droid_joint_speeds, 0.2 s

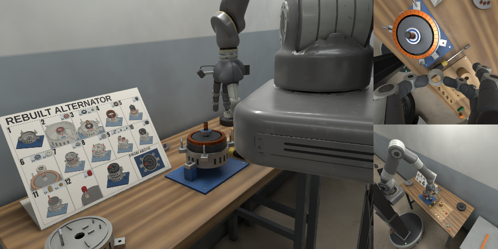R joints 70 27 24 126 -30 36 17, 342 -317 167, 0 0 -100, 56 -83 0, 30, tips 0 -28 158, 30 95 176, 0 26 159, -30 95 176. Torso joints 854. Base. Camera 21 530 433, 47 -82 -31, -88 -48 -7

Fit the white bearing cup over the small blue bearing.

[-0.25, -0.26, 0.23, 0.22, 0.04, 0.06, 0.05, 0.90, 0.000, 0.000, 0.000, 0.000, 0.000, 0.000, 0.000, 0.000, 0.000, 0.000, 0.000, 0.000, 0.004, 0.000, 0.000, 0.00]
